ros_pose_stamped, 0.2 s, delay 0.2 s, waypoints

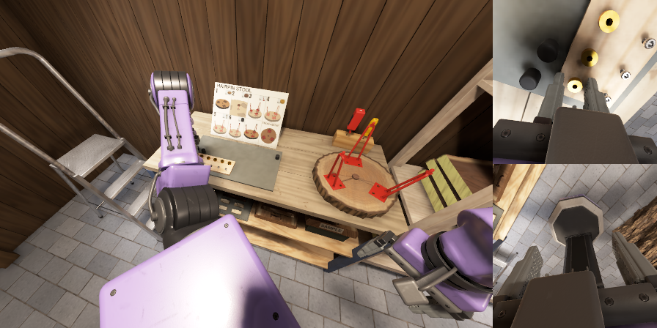R 356 -43 277, 0 0 -100, 0 -100 0, 94. L 184 745 34, 0 -1 -100, -59 -81 1, 29. Base. Head 58 49. Camera 91 68 666, 35 56 -75, 85 -53 0
right_pose: {position: {x: 0.3561, y: -0.0428, z: 0.2770}, orientation: {x: 1.000, y: -0.001, z: 0.000, w: 0.000}}
right_gripper: {position: 0.0940}
left_pose: {position: {x: 0.1844, y: 0.7446, z: 0.0345}, orientation: {x: 0.951, y: -0.309, z: 0.004, w: 0.004}}
left_gripper: {position: 0.0291}
base: {forward: 0.0000, left: 0.0000, turn_left: 0.000}
head: {pan: 1.013, tilt: 0.854}

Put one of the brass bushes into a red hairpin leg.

right_pose: {position: {x: 0.3561, y: -0.0438, z: 0.2769}, orientation: {x: 1.000, y: -0.001, z: 0.000, w: 0.000}}
left_pose: {position: {x: 0.1851, y: 0.7436, z: 0.0339}, orientation: {x: 0.950, y: -0.313, z: 0.001, w: -0.002}}
left_gripper: {position: 0.0001}
base: {forward: 0.0004, left: 0.0000, turn_left: 0.000}
